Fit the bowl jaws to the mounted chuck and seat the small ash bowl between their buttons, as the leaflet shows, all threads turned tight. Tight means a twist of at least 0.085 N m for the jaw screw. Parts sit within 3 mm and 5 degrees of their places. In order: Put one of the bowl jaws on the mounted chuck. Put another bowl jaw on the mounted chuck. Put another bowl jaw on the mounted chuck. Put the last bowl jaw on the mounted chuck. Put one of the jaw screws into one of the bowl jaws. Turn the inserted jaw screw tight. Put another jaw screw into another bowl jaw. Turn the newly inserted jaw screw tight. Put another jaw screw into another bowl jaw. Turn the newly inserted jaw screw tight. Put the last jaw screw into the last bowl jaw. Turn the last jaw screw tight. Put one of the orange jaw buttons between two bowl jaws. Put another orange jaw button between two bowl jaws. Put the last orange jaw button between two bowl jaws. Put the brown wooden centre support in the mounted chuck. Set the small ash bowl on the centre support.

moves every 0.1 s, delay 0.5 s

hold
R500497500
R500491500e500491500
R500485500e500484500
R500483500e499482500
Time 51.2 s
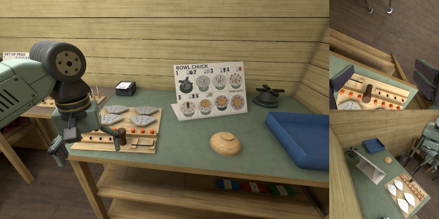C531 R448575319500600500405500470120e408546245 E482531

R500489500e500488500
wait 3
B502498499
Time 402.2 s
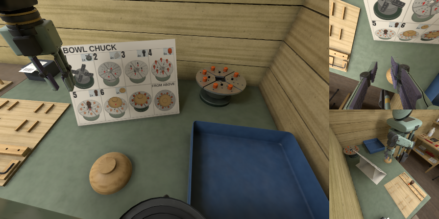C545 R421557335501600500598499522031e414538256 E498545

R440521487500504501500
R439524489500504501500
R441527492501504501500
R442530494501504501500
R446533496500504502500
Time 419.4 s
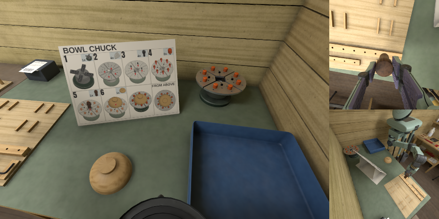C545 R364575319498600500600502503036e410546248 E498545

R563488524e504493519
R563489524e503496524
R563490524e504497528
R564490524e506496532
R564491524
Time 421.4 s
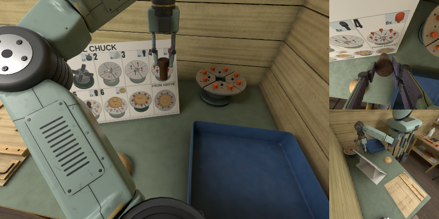C545 R499556370499600499600501503036e443527303 E498545

R562508524
R557514522
R550520520
R533527514
R516532508
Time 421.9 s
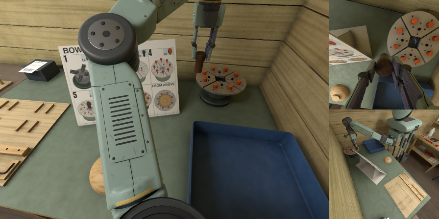C545 R533556382500600499600500503036e472527319 E498545

R505528504
R500519502
R499510500
R499505500
hold
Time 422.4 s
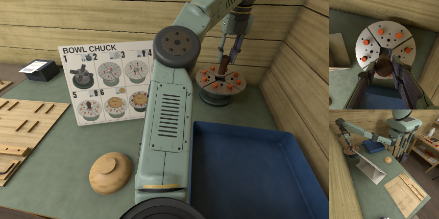C545 R558566391499600500600501503036e502534327 E498545

hold
hold
R499501500
R499503500
R499505500499500500500
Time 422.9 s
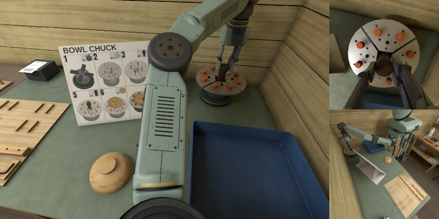C545 R559574392500600500600500503036e499538329 E498545

R500505500
R500506500
R500506500
R500506500
R500505500
R500505500
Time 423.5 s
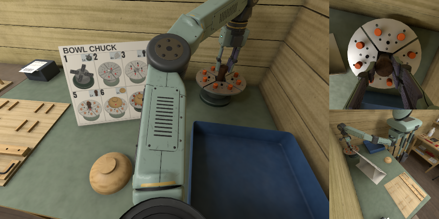C545 R558575392500600500600500503036e498538329 E498545

R500506500
R500506500
R499506500
R500505500
R500503500
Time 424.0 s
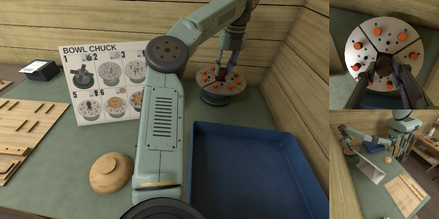C545 R558579392500600500600500503036e497540330 E498545

hold
hold
R500501500500500500511
hold
hold
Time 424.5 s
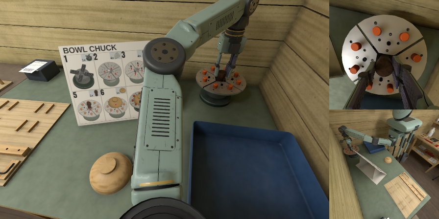C545 R558581392500600500600500503036e496541330 E498545

hold
R500495500
R500484500
R499472498
R496465493
R487462483500500500517
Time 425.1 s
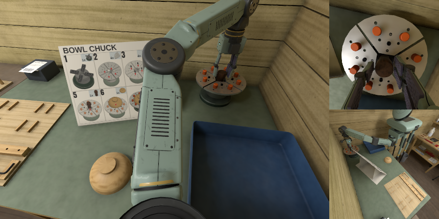C545 R558582392500600500600500503047e495541330 E498545

R475463470
R466468460
R460477455
R456487452e439495482
R454493451e439504481
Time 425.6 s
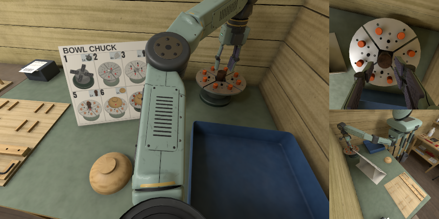C545 R557571391500600500600500503047e497536328 E498545

R454498453e443503476
R453502452e445503471
R452505452
R452507454
R451510454
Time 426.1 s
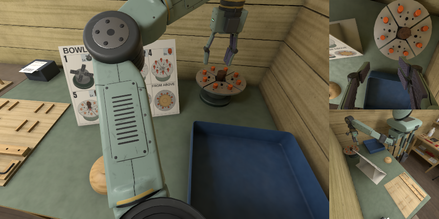C545 R539557370500600501600500503064e471527319 E498545

R450512454e454512454
R450514456
R450516457
R451518459e464520444
R451521460e470512429
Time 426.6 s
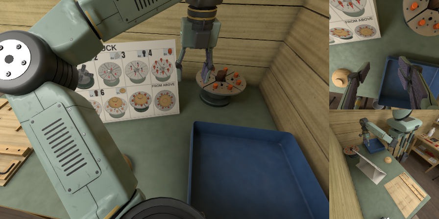C545 R514558344500600501600500503064e441530302 E498545

R450523460e478507417
R449525462e487507412
R451527466e496509416
R454530470e504509423
R462532476e508509437
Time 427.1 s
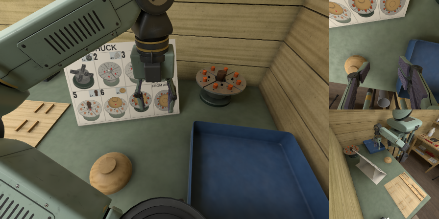C545 R488565321500600501600500503064e418539275 E498545

R476533486e509504458
R487531494e505504477
R494524498
R498515500
R500507500
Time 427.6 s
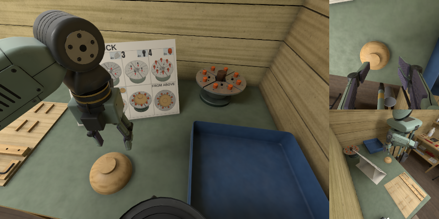C545 R461580302500600500600500503064e412545230 E498545

hold
hold
R500504501
R500508502
R500510501
